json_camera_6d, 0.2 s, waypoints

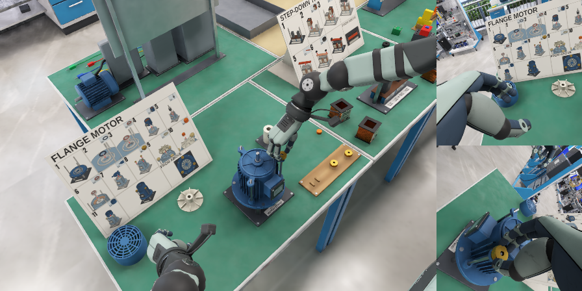R 175 21 889, 10 63 77, -84 47 -28, 18, tips 12 24 104, 21 54 106, 5 55 105, -9 35 49. L -88 210 714, 29 17 94, 91 26 -33, 38, tips 13 -14 104, 20 -65 106, 5 -65 106, -8 -34 56. Base. Camera 902, -10 -63 -77
{"right": {"position": [0.175, 0.021, 0.889], "rotation": [0.534, 0.618, -0.577, -0.840, 0.466, -0.277], "gripper": 0.018, "thumb": [0.012, 0.024, 0.104], "index": [0.021, 0.054, 0.106], "middle": [0.005, 0.055, 0.105], "ring": [-0.009, 0.035, 0.049]}, "left": {"position": [-0.088, 0.210, 0.714], "rotation": [0.301, -0.950, 0.082, 0.909, 0.259, -0.327], "gripper": 0.038, "thumb": [0.013, -0.014, 0.104], "index": [0.020, -0.065, 0.106], "middle": [0.005, -0.065, 0.106], "ring": [-0.008, -0.034, 0.056]}, "base": [0.000, 0.000, 0.000]}

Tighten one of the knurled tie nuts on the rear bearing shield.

{"right": {"position": [0.175, 0.021, 0.889], "rotation": [0.077, 0.764, -0.640, -0.992, 0.122, 0.027], "gripper": 0.003, "thumb": [0.014, 0.036, 0.101], "index": [0.018, 0.046, 0.103], "middle": [0.005, 0.049, 0.103], "ring": [-0.009, 0.035, 0.048]}, "left": {"position": [-0.088, 0.210, 0.714], "rotation": [0.301, -0.950, 0.083, 0.909, 0.259, -0.327], "gripper": 0.038, "thumb": [0.013, -0.014, 0.104], "index": [0.020, -0.065, 0.106], "middle": [0.005, -0.065, 0.106], "ring": [-0.008, -0.034, 0.056]}, "base": [0.000, 0.000, -0.001]}
